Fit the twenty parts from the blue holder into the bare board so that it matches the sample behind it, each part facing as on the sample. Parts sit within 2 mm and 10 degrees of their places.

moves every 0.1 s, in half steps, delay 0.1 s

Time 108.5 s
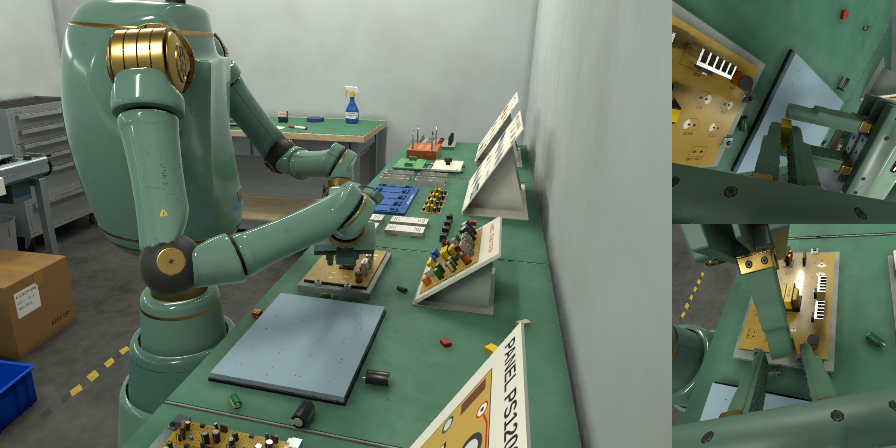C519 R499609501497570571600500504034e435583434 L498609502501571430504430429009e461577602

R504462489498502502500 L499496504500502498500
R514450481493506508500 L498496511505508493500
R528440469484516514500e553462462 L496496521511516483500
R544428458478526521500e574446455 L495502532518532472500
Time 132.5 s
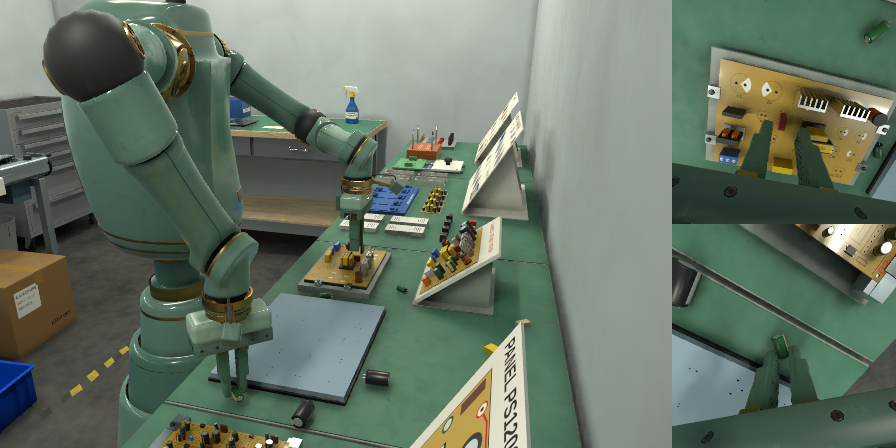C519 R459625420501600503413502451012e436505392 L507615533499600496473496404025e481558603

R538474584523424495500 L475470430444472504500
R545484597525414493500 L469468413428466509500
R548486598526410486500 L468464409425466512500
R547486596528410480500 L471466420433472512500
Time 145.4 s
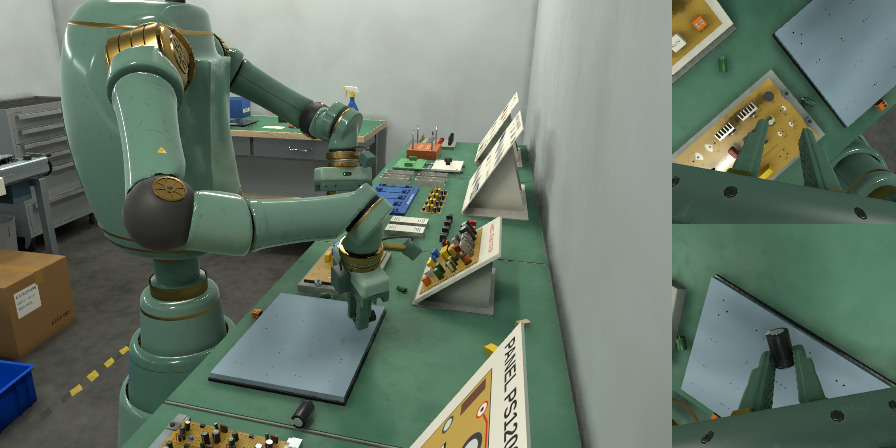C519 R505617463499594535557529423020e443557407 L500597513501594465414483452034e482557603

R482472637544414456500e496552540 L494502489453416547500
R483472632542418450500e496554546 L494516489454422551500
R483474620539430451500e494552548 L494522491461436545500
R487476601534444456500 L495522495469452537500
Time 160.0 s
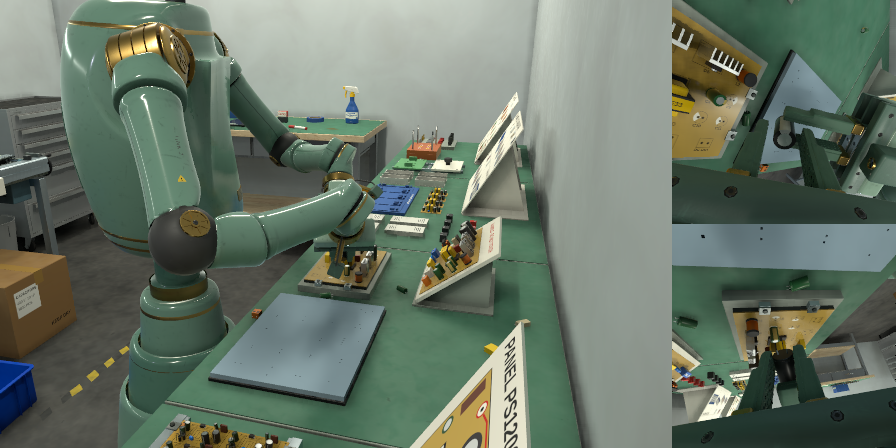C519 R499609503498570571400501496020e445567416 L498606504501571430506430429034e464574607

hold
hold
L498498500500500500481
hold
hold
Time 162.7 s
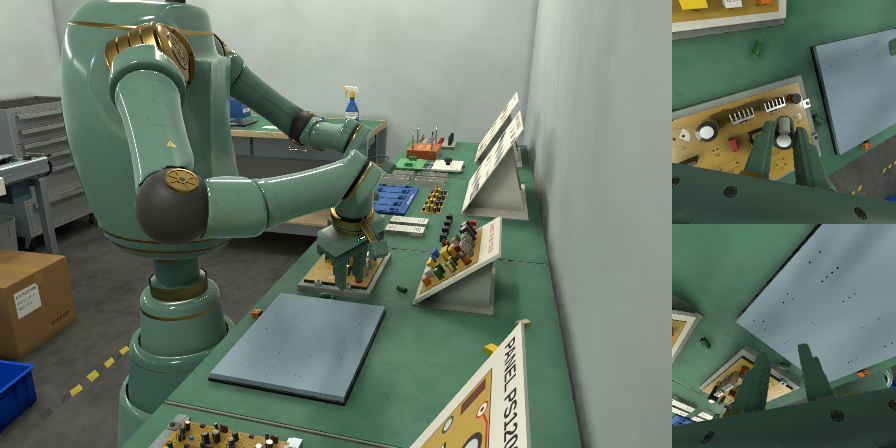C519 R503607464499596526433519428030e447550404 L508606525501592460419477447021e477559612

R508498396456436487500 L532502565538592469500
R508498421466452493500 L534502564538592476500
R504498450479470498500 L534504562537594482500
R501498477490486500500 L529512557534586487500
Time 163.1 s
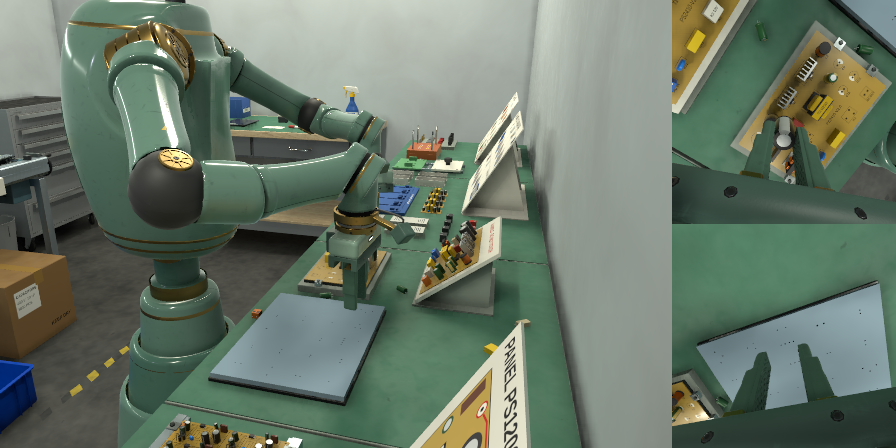C519 R504607447501600503464503407030e447545401 L515607538500599485400501508021e483551611

L523524548527570492500
L515538534520550496500
R498500500498500500500 L508546517512526499500
L503542505504510499500
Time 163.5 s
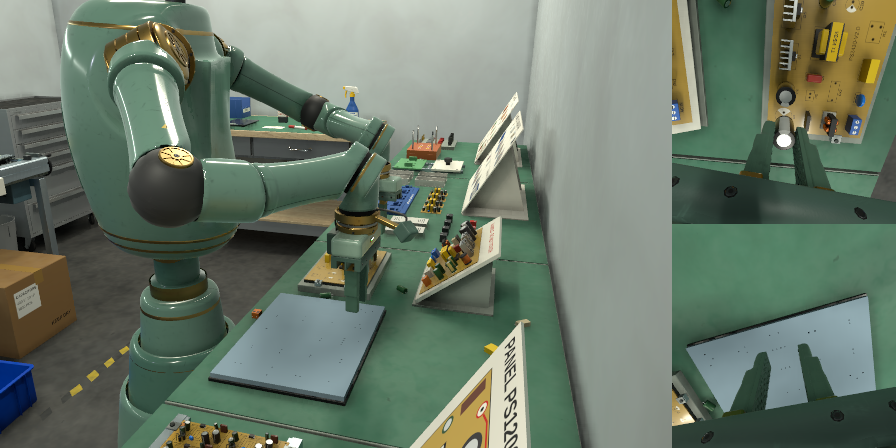C519 R504607447500600501465501406030e447545401 L519614546500600500411500545021e483552608

R500500500 L500526502
L500512502
hold
L500500500
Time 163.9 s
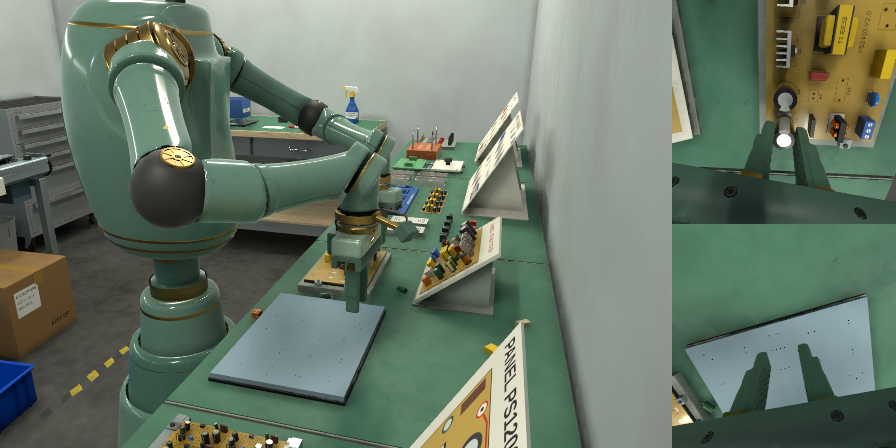C519 R505607446500600500465500406030e447545401 L519618546500600499411500546021e482553608

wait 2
L498500500
L498502500
L498504500500500502500
hold
L500504498
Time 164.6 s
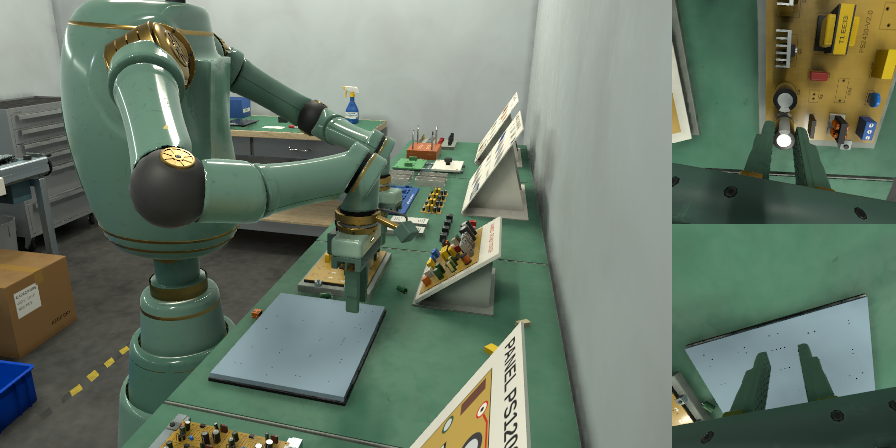C519 R505607447500600500465500406030e447545401 L519619546499600499411500546021e482554608

L500504500
L500506500
L500506500
L498506500
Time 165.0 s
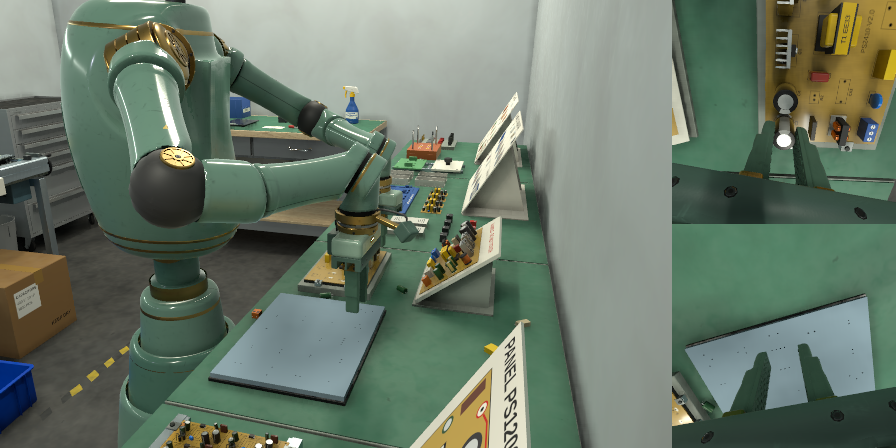C519 R505607446500600500465500406030e447545401 L519620546499600499411500546021e482554607

hold
hold
R501500506500502500500 L498502500500500500514
R506502517500506500500 L500500500500500500508
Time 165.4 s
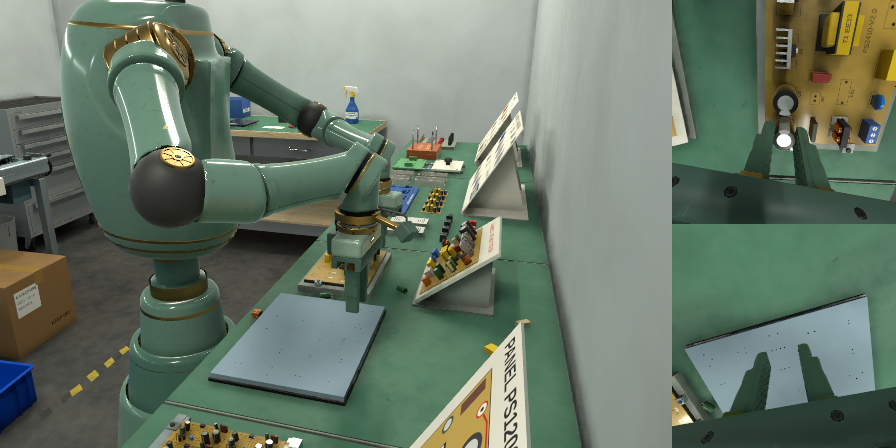C519 R505607447500600500465500406030e447545402 L519620546499600500411500546022e482554607

R517508541500512500500 L500492500
R528514566500520500500e543548546 L500480500
R539520588500526500500 L498464502
R544522601500530498500 L499454504
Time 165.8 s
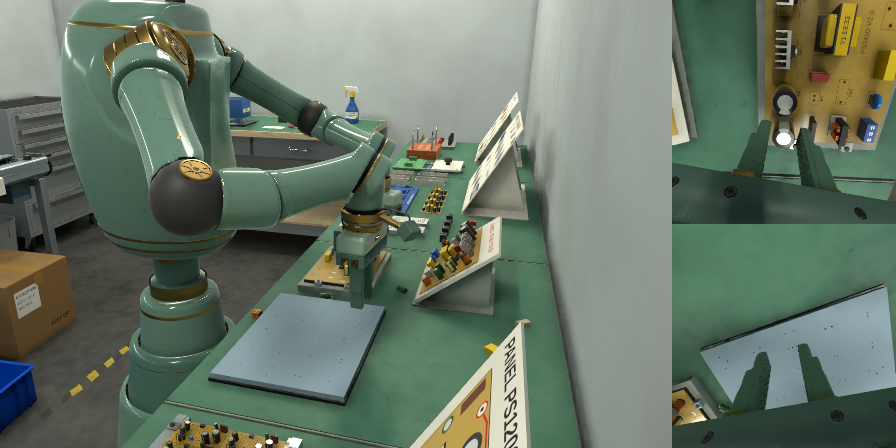C519 R509609457500600501455500411030e456554410 L519618546499600500411500546029e483553608

R547520604500532498500 L494460518
R545520607500532498500 L485474536
R545522607500532500500 L473484565
R545522607502534500500e552530597 L464490590
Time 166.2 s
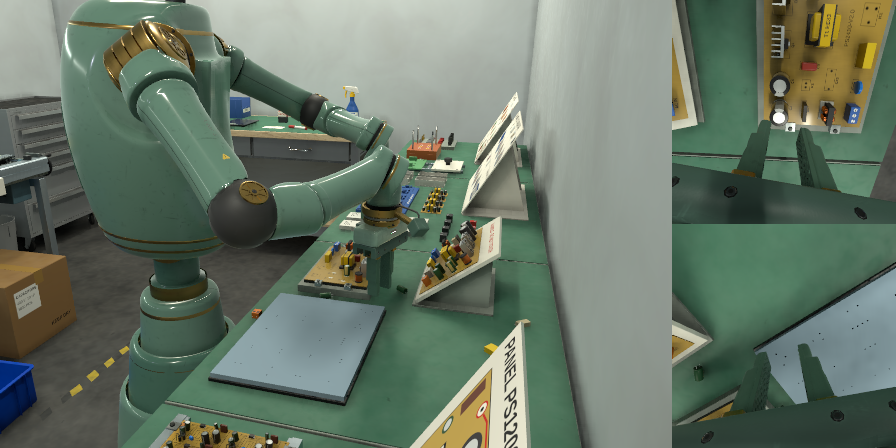C519 R518614479500600500437500423030e469562428 L517611551500600499411500546029e482549617

R547522606502532498500e544524601 L459494605
R544520601500530498500e540516600 L459494607
R537518586500526498500 L458494607
R529518567502522498500 L456494610502500502500
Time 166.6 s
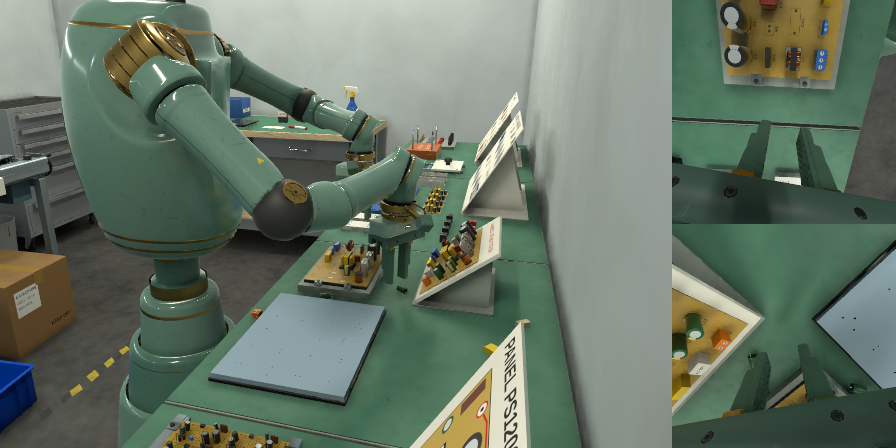C519 R528618500499600500421499439030e478565449 L509609572500600499411500546029e470547637

R519522541502514498500 L458494609
R508526517 L457494605
R500524502 L461494596
R500518498 L468494580
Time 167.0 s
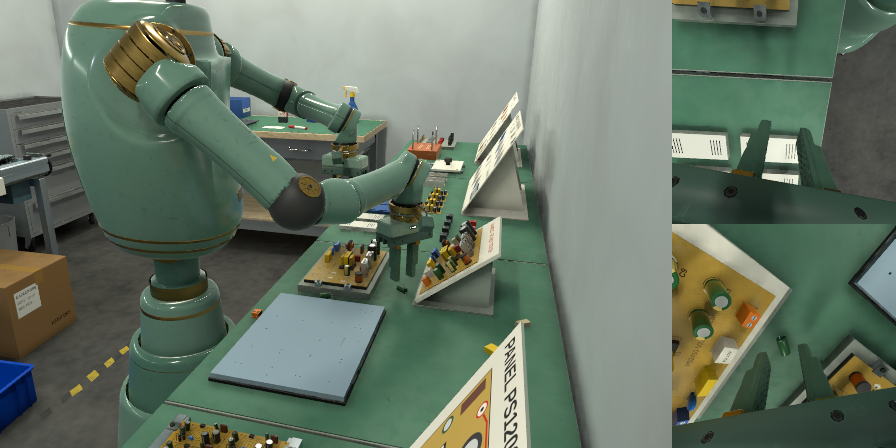C519 R531623508500600500416500446030e479566456 L500608595500600500411500546029e455540653

R500510498 L479496556
L488498529
hold
L498500502
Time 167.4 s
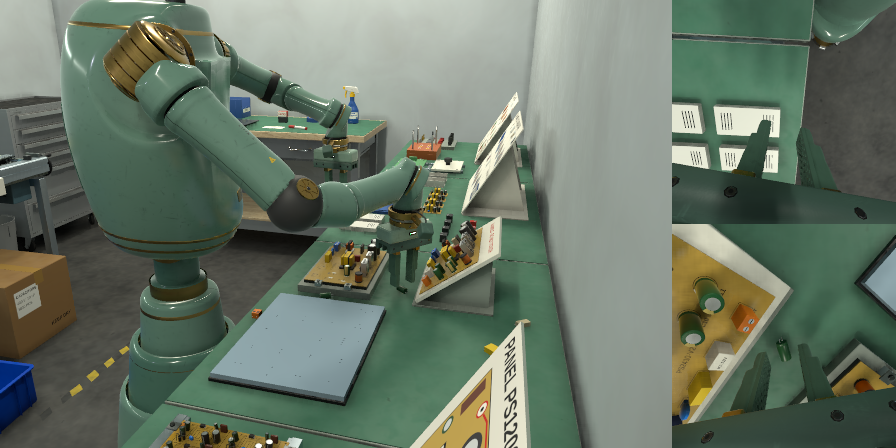C519 R531625508500600500416500445030e479566456 L496607605500600500411500546029e449537657

hold
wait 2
R500502500
R500504500500498500500
R498506500500496500500 L500498500
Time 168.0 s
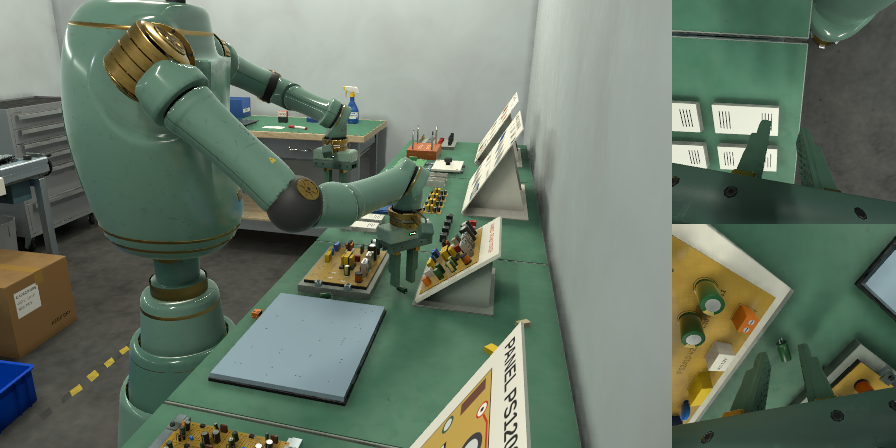C519 R531625508500600500416500445030e479566456 L496607605499600500411499546029e449537657

R498506500
R500508500
R500510500
R500510500
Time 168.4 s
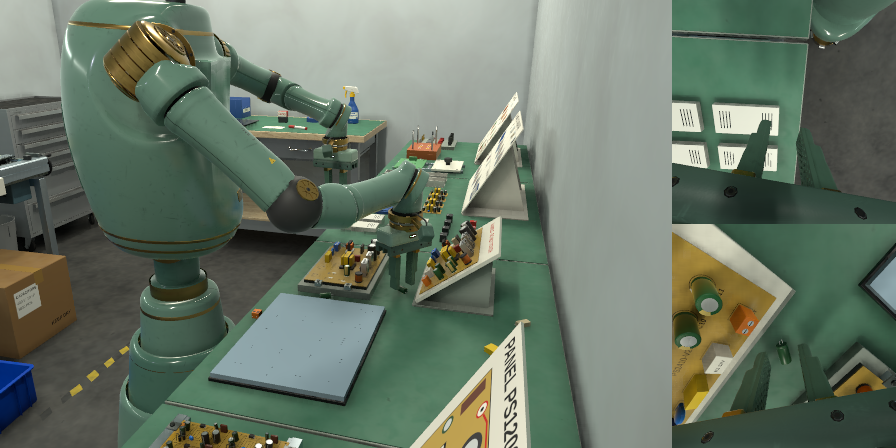C519 R531627508500600500417500444030e479567457 L496607605499600500411499546029e449537657

R500510500
R498508500
R498508500
hold
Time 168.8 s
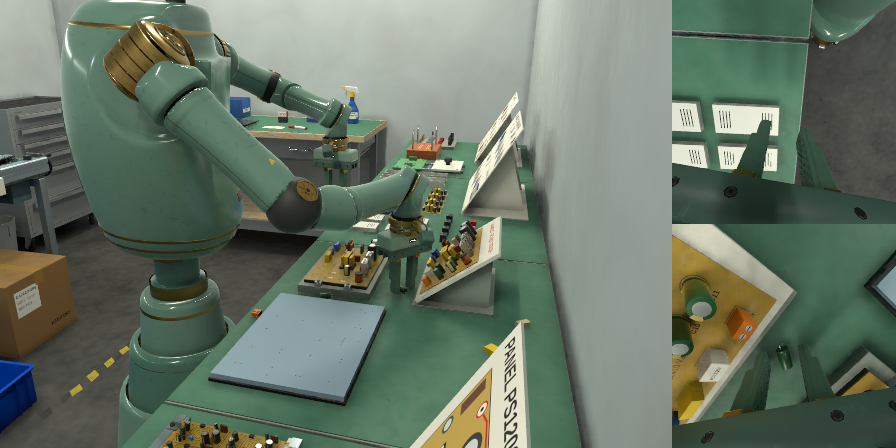C519 R531629508500600500417500444030e478567457 L496607605499600500411499546029e449537657

hold
hold
R500500500500498500478
hold
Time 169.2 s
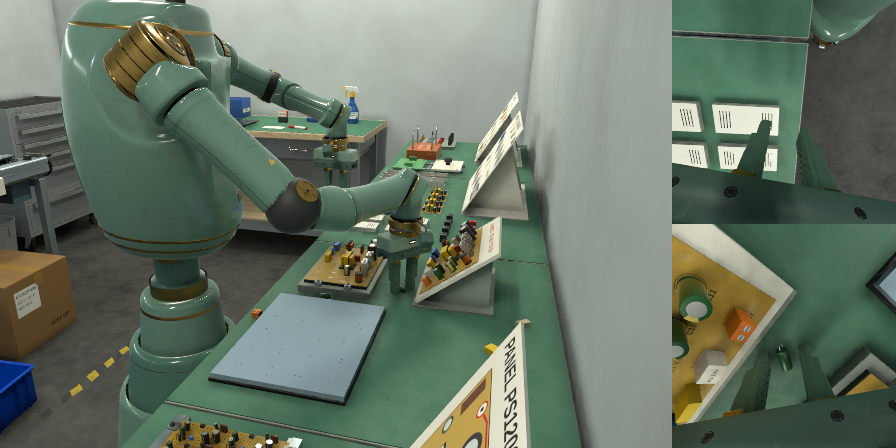C519 R531630508500600500417500444019e478567457 L496607605499600500411499546029e449537657

hold
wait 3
R498490498
R498482498
R495474495
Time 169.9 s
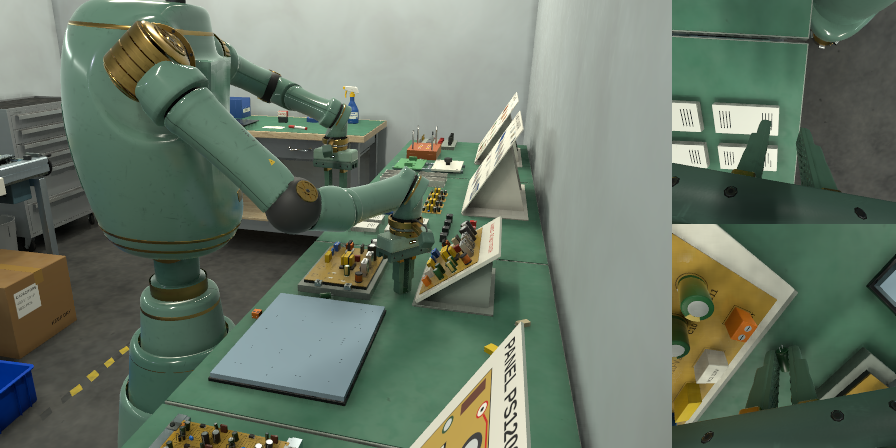C519 R531628508500600500418500443012e478567457 L496607605499600500411499546029e449537657

R492472491
R489480486
R484492483
R484500481
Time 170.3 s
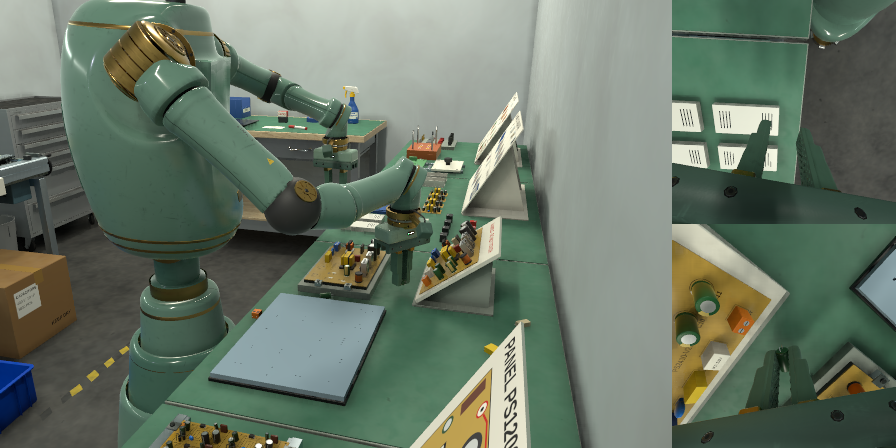C519 R529624506500600501418501443012e478567452 L496607605499600500411499546029e449537657

R486502484
R492510491
R497518497
R500518500
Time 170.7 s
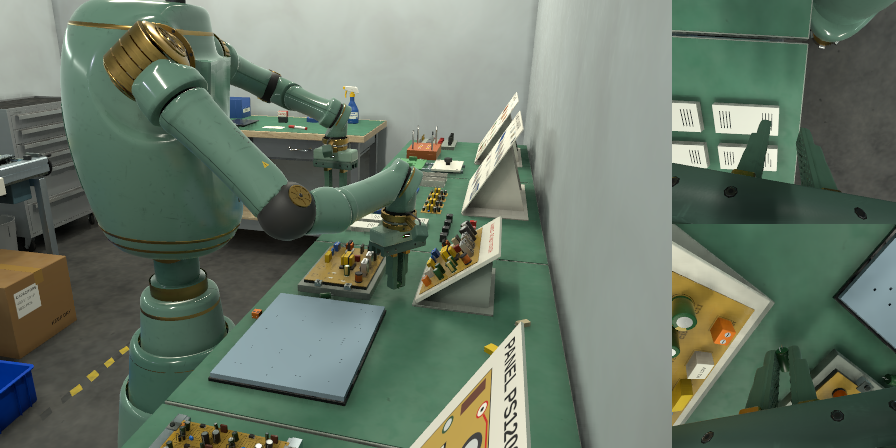C519 R527626503500600500418500443012e476568450 L496607605499600500411499546029e449537657

R500514500
hold
hold
hold
